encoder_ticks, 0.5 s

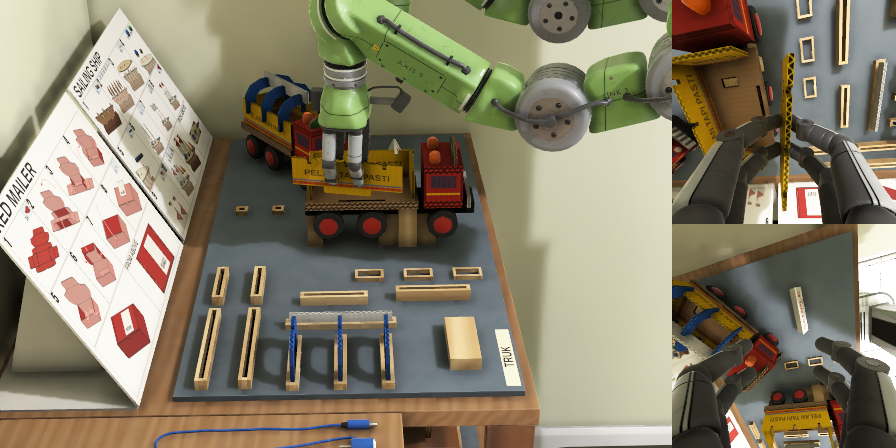R joints 12 -22 85 60 75 -163 -106, 475 -280 199, 8 0 -100, -97 21 -8, 70, tips 19 -43 147, 18 43 147, -18 43 146, -18 -42 147. L joints -16 5 54 60 116 158 30, 528 50 152, 1 -8 -100, 17 98 -7, 0, tips 18 8 146, 18 -8 146, -18 -8 146, -18 7 146. Torso joints 749. Base. Camera 513 1531 833, 2 -89 -46, -100 -1 -3
2190,1801,3013,2727,2899,191,840,70,19,-43,147,18,43,147,-18,43,146,-18,-42,147,1864,2101,2660,2730,3366,3844,2384,0,18,8,146,18,-8,146,-18,-8,146,-18,7,146,749,0,0,2048

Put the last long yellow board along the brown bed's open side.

2190,1802,3012,2727,2898,191,840,70,19,-43,147,18,43,147,-18,43,146,-18,-43,147,1829,2097,2568,2828,3394,3841,2540,0,18,-7,139,18,14,134,-18,13,135,-18,-14,135,750,0,0,2048
